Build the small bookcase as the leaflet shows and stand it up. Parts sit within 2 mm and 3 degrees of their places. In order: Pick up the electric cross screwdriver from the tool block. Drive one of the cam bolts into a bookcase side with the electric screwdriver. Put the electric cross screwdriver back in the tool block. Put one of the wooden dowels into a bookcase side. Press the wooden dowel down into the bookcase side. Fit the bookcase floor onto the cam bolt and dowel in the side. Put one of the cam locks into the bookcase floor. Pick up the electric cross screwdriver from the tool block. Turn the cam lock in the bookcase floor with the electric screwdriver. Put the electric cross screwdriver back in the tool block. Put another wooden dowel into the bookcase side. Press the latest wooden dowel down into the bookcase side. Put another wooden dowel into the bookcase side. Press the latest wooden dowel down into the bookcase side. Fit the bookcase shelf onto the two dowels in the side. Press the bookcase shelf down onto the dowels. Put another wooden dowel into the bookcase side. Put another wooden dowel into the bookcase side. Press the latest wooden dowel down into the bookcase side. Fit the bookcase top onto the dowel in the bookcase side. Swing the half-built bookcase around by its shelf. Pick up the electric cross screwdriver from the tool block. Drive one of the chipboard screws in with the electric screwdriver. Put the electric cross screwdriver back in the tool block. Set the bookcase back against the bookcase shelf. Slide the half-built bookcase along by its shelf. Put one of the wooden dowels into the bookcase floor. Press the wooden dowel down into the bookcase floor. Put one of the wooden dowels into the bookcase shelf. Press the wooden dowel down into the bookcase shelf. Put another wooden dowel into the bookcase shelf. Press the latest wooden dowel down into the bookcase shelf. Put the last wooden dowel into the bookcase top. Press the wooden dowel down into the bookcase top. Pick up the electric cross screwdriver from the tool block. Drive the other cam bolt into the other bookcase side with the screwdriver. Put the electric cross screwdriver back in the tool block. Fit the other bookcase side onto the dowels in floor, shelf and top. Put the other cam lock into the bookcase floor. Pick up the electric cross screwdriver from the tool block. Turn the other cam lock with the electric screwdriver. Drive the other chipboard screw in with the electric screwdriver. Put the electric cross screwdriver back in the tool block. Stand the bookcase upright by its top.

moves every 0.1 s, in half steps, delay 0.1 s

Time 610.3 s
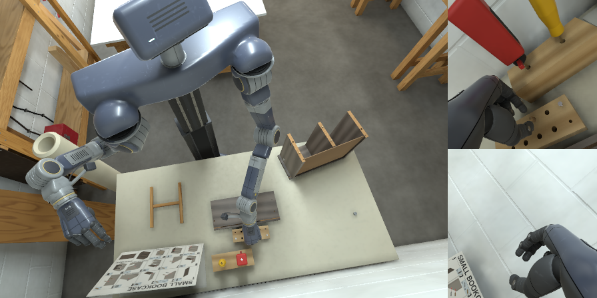C566 R402671259523586454562451439030t515524624i523569625m506569626r490540566l479539559e372698346 L510792263500600500485500599007t515469625i515438626m507456574r490460566l479461560e532715359

L501500504
L503500504
hold
hold
hold
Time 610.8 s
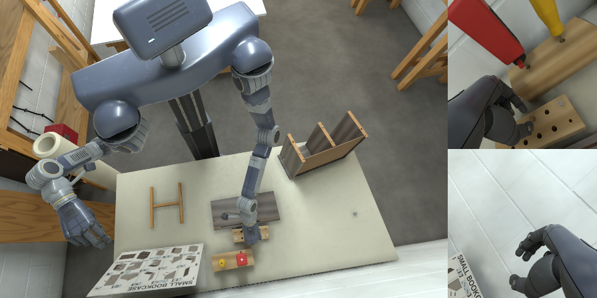C566 R402671259523586454562451439030t515524624i523569625m506569626r490540566l479539559e372698346 L510792263501600500485500599007t515469625i515438626m507456574r490460566l479461560e532715359

L502510500
L502522498500502502500
L500526500
L500520502
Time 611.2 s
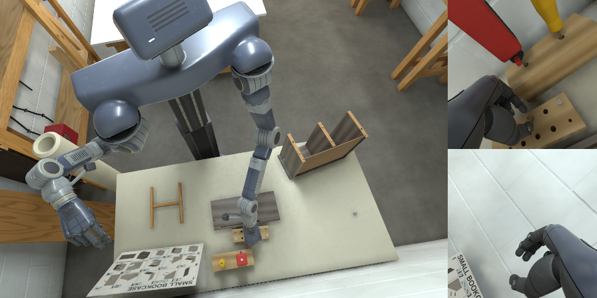C566 R402671259523586454562451439030t515524624i523569625m506569626r490540566l479539559e372698346 L510796263500600500486500599007t515469625i515438626m507456574r490460566l479461560e532715357

hold
L501502504
hold
hold
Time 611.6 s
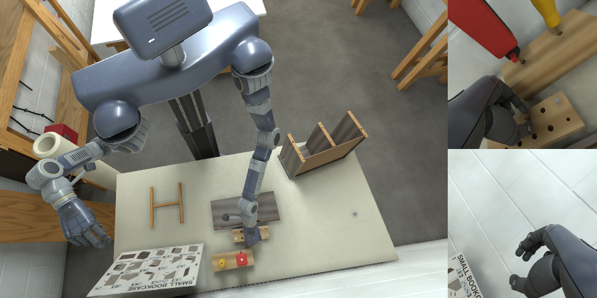C566 R402671259523586454562451439030t515524624i523569625m506569626r490540566l479539559e372698346 L510798263500600500486500599007t515469625i515438626m507456574r490460566l479461560e532715356

Lt500496500i501505500
Lt500495500
Lt500495500i501506500
Lt499495500i500506500
Lt500495500i500505500
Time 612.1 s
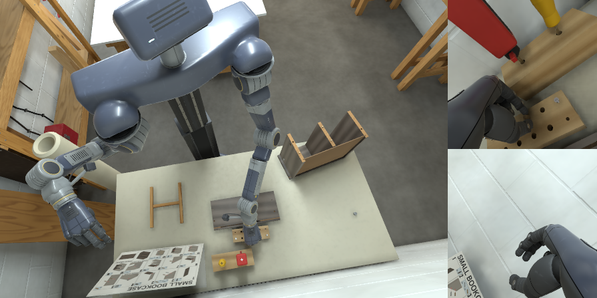C566 R402671259523586454562451439030t515524624i523569625m506569626r490540566l479539559e372698346 L510798263500600500486500599000t515464625i516443626m507456574r490460566l479461560e532715356

Lt500498499i500503499
Lt501494497i501507497m500500498r500500498l500500499
Lt501493497i501508497m500500497r500500497l500500497
Lt501491497i501509497m500500497
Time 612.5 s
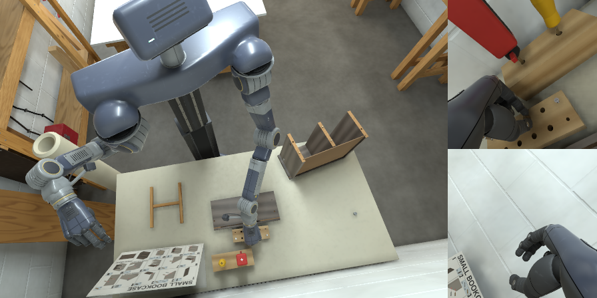C566 R402671259523586454562451439030t515524624i523569625m506569626r490540566l479539559e372698346 L510798263500600500486500599000t515463624i516444626m507456573r490460565l479461559e532715356

Lt501492498m500500497r500500497l501500497
Lm500500497r500500497
Lm500500497l500500498
Lm500500497r500500497l500500498
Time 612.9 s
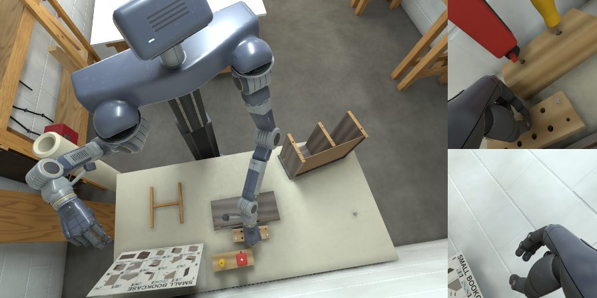C566 R402671259523586454562451439030t515524624i523569625m506569626r490540566l479539559e372698346 L510798263500600500486500599000t515463624i516445626m507456569r490460561l479461556e532715356

hold
Lm500500497l500499498
L500494502498498498500r499499498
L500488502
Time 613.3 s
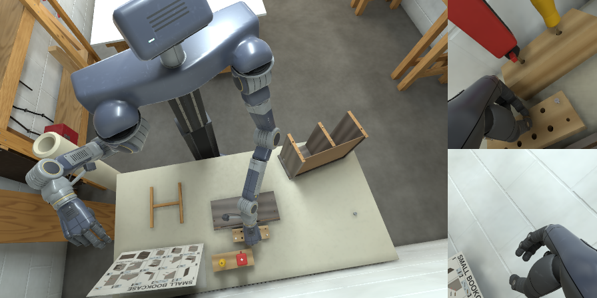C566 R402671259523586454562451439030t515524624i523569625m506569626r490540566l479539559e372698346 L510797263500600500485500599000t515463624i516445626m507456565r490460559l479460553e532715357

L500484502
L502480502m500499499r500498499l500499499
L500476502
L500472502
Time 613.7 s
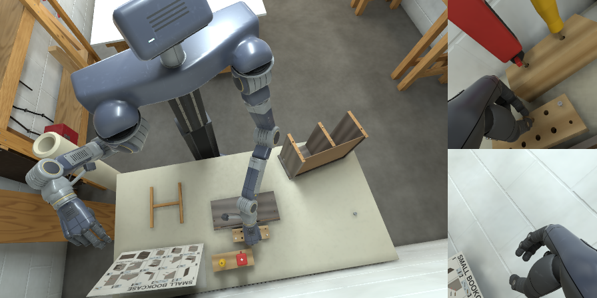C566 R402671259523586454562451439030t515524624i523569625m506569626r490540566l479539559e372698346 L510793263500600499485501599000t515463624i516445626m507455564r490458557l478459552e532715358

L500472502
L501474504e509500505
L501484504e508498501
Le502498500
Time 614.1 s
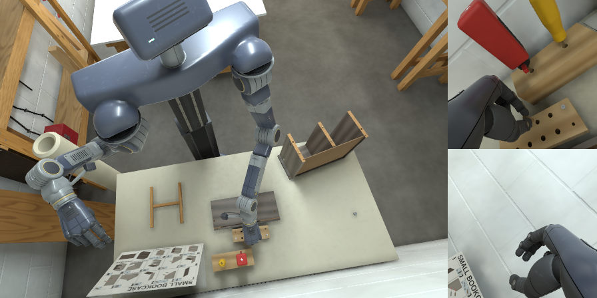C566 R402671259523586454562450439030t515524624i523569625m506569626r490540566l479539559e372698346 L510788263501600499485501599000t515463624i516445626m507455564r490457557l478459552e533715360

hold
hold
L524484513
L550466526500498500500
L570452537
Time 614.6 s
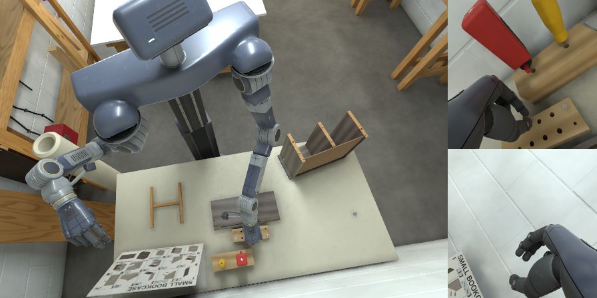C566 R401672259523586454562451439030t515524624i523569625m506569626r490540566l479539559e372698346 L513786264501600499485501599000t515463624i516445626m507455564r490457557l478459552e533716365

L581446544
L585444545500498500500
L585444545
L584444543
